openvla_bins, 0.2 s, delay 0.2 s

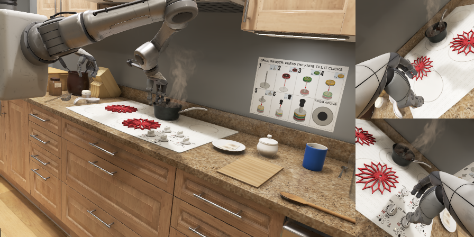R -106 -79 1295, -10 96 24, 52 -16 84, 47, tips 13 19 134, 26 82 136, 7 83 135, -11 43 71. L -502 -243 1593, -10 96 25, -78 8 -62, 58, tips 13 -14 134, 25 -88 135, 7 -87 135, -12 -88 131. Base. Camera 424, 10 -96 -25

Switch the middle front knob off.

128 128 128 128 128 128 115 128 128 128 128 128 128 128 128 128 128 128 128 128 128 128 128 128 128 142 128 128 128 128 128 128 128 128 128 128 128 128 128 128 128
